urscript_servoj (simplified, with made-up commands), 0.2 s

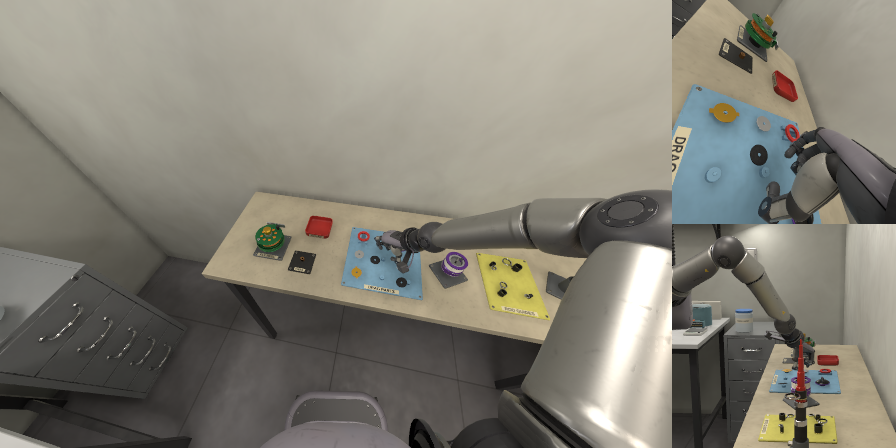R joints 127 34 16 106 -57 -1 -4, 511 -146 45, -1 0 -100, 79 61 0, 23, tips 13 15 91, 13 63 92, 5 37 62, -9 33 56. Torso joints 730. Base. Camera 129 0 621, 66 1 -75, 2 -100 0
servoj([2.2171, 0.5961, 0.2794, 1.8528, -1.0018, -0.0248, -0.0779])
rq_move(183)
set_thumb([0.013, 0.015, 0.091])
set_index([0.013, 0.063, 0.092])
set_middle([0.005, 0.037, 0.062])
set_ring([-0.009, 0.033, 0.056])
set_torso([0.730])
set_base([0.000, 0.000, 0.0000])

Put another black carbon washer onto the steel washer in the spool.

servoj([2.1757, 0.3861, 0.2103, 1.8352, -0.9051, 0.1380, 0.0084])
rq_move(182)
set_ring([-0.009, 0.033, 0.055])
